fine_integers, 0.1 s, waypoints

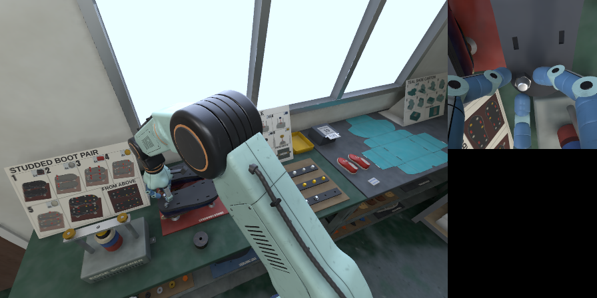R 507 250 154, 0 0 -100, -80 61 0, 27, tips 0 -22 146, 19 11 147, -19 11 147. Base. Camera 47 181 767, 69 -26 -68, -35 -94 0
50703,24966,15403,13928,-28141,-74,2698,0,-2171,14632,1853,1071,14672,-1851,1066,14679,0,0,0

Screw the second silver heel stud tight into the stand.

50690,24989,15190,22585,-21883,-151,2716,0,-2085,14657,1815,1111,14703,-1784,1006,14596,49,35,-4
